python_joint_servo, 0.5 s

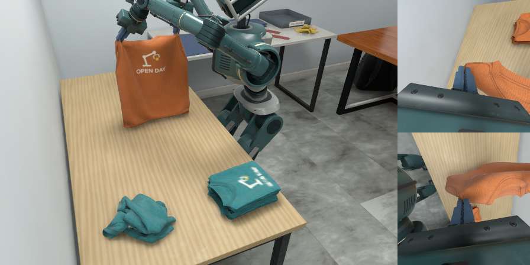R joints 154 24 -103 102 -41 92 -19, 316 -56 1202, 19 -1 -98, 98 3 19, 3. L joints 126 14 -97 75 -74 62 -24, 560 -55 1197, 52 -42 -74, -85 -15 -51, 4. Torso joints 331. Base. Camera 713 1262 1619, -29 -77 -57, -93 36 0
right.servo_j([2.687, 0.418, -1.799, 1.782, -0.722, 1.601, -0.325])
right.gripper.move(0.003)
left.servo_j([2.201, 0.238, -1.698, 1.302, -1.287, 1.080, -0.417])
left.gripper.move(0.004)
torso.move(0.331)
base.move(0.000, 0.000, 0.000)

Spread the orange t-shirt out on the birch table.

right.servo_j([2.606, 0.324, -1.814, 1.827, -0.732, 1.468, -0.240])
right.gripper.move(0.000)
left.servo_j([2.132, 0.368, -1.725, 1.448, -1.309, 1.037, -0.431])
left.gripper.move(0.005)
